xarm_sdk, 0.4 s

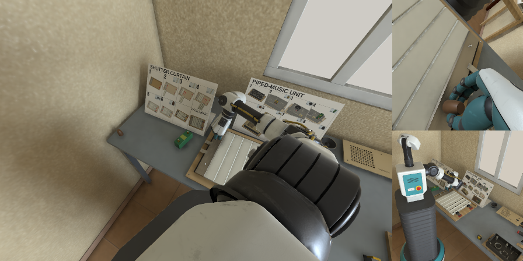R 316 -469 837, 19 -15 -97, -21 96 -19, 19, tips 14 26 124, 24 62 125, 6 60 126, -10 43 56, -22 42 51. Base. Head -42 54. Camera 45 -55 1542, 44 -39 -81, -67 -74 0
arm.set_servo_cartesian([316.2, -468.8, 837.0, -169.0, 8.4, -165.8])
arm.set_gripper_position(169)
arm.move_thumb(14.4, 26.5, 124.0)
arm.move_index(24.3, 61.6, 125.4)
arm.move_middle(6.2, 59.5, 125.5)
arm.move_ring(-10.1, 43.2, 55.7)
arm.move_little(-21.9, 41.8, 50.9)
base.move(0.0, 0.0, 0.0)
head.move(-41.9, 54.1)

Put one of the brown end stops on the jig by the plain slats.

arm.set_servo_cartesian([316.2, -468.4, 830.4, -168.9, 8.5, -165.8])
arm.set_gripper_position(37)
arm.move_thumb(17.8, 43.2, 120.1)
arm.move_index(22.6, 52.9, 122.5)
arm.move_middle(6.2, 51.3, 122.3)
arm.move_ring(-10.3, 43.5, 55.5)
arm.move_little(-21.5, 41.8, 50.9)
base.move(0.1, 0.1, 0.0)
